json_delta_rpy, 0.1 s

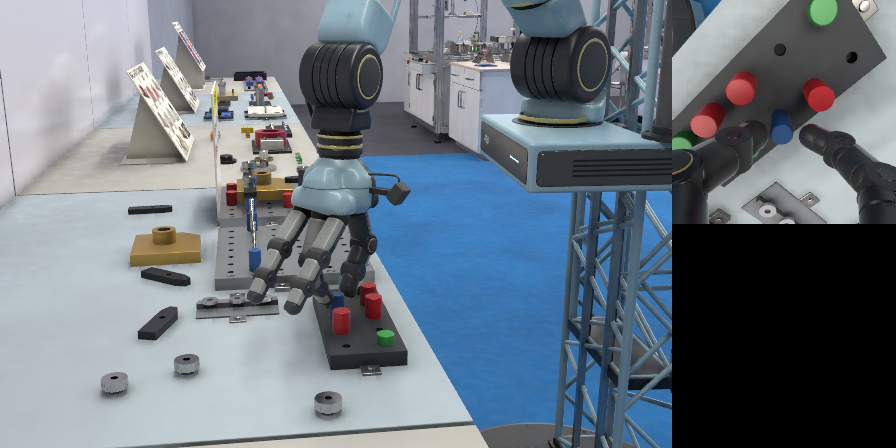R 485 429 68, 3 4 -100, 64 76 5, 25, tips 0 -25 176, 30 124 157, 0 23 178, -30 125 157. Base. Camera 522 1415 427, -4 -96 -27, -100 4 -1

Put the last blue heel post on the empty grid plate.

{"arm": {"position": {"x": -0.6, "y": 0.2, "z": -1.6}, "grip": 0.11, "thumb": {"thumb_x": 0.0, "thumb_y": 1.2, "thumb_z": 0.0}, "middle": {"middle_x": 0.0, "middle_y": -1.2, "middle_z": 0.0}}}
